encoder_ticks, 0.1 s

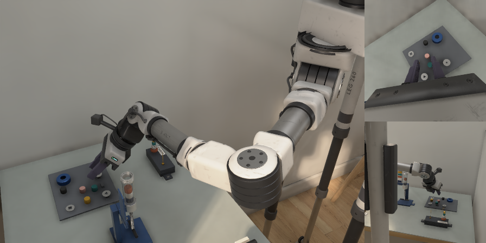R joints -33 84 100 116 140 66 -72, 767 -240 89, 61 -25 -75, -39 -92 -1, 30. Torso joints 619. Base. Camera 892 516 724, -39 -74 -55, -88 47 0
1668,2999,3190,3368,3640,2803,1232,30,619,0,0,2048

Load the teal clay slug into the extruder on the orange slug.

1678,2969,3223,3339,3677,2768,1241,30,619,0,0,2048
